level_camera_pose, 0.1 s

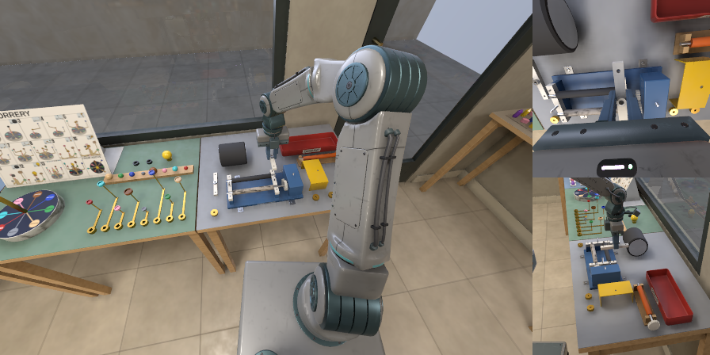R 22 556 548, -1 100 -1, 99 1 16, 16. Base. Camera 695, 0 79 62, 100 0 0
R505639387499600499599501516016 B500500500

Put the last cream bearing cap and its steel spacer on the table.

R503641398499600499599501517000
